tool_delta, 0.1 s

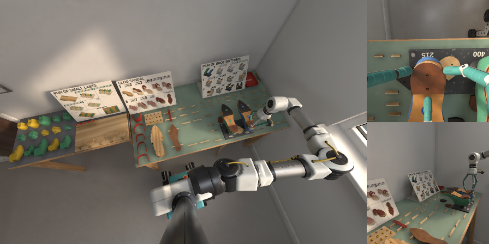R 514 951 406, -1 100 1, -96 -1 29, 61, tips 0 -37 200, 32 18 200, -32 19 200. Base. Camera 1879, -1 91 41, 100 1 0

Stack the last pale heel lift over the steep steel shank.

R500500499500500500502t500498500i501501500m498501500 B500500500
